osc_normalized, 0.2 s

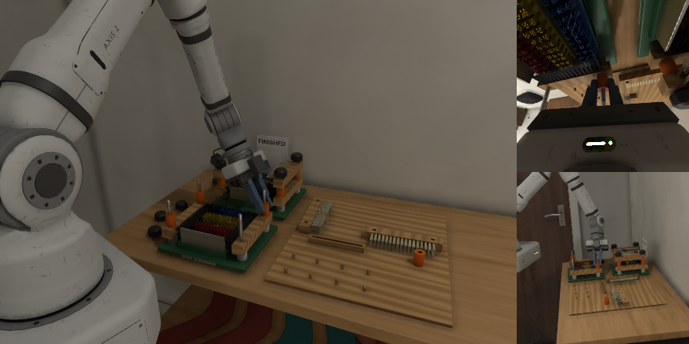R 537 50 82, 8 -49 -87, 99 15 1, 19. Camera -41 -498 491, 66 65 -38, 69 -72 -2

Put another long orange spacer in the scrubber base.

[0.000, 0.000, 0.003, 0.000, 0.000, 0.000, 0.44]
